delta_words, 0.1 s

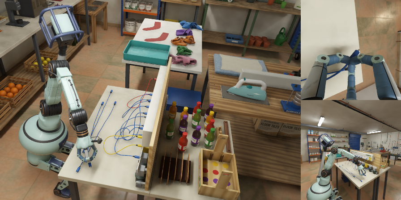R -243 1092 873, 23 88 -41, -71 -14 -69, 1, tips 0 -9 132, 5 3 129, -8 7 133. Base. Camera 1165, 5 60 80, 100 -8 0

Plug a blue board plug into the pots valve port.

R right 44 up 1 near 8 tipaway 2 ccw 13 tipright 4 close 1t500513491i488493491m516489485
